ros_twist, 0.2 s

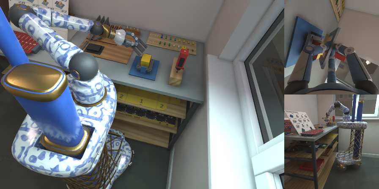R 487 -118 1005, 39 -83 -41, -9 -48 87, 1, tips 0 -13 145, 5 3 145, -5 3 146. Base. Camera -395 -291 1628, 62 6 -78, 22 -97 10

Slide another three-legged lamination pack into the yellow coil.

twist: {linear: {x: -0.113, y: -0.108, z: -0.015}, angular: {x: -0.49, y: 0.08, z: -0.07}}
gripper: {position: 0.028}
thumb: {thumb_x: 0.000, thumb_y: 0.000, thumb_z: 0.000}
index: {index_x: 0.000, index_y: 0.000, index_z: 0.000}
middle: {middle_x: 0.000, middle_y: 0.000, middle_z: 0.000}
cmd_vel: {linear: {x: 0.000, y: 0.000}, angular: {z: 0.00}}
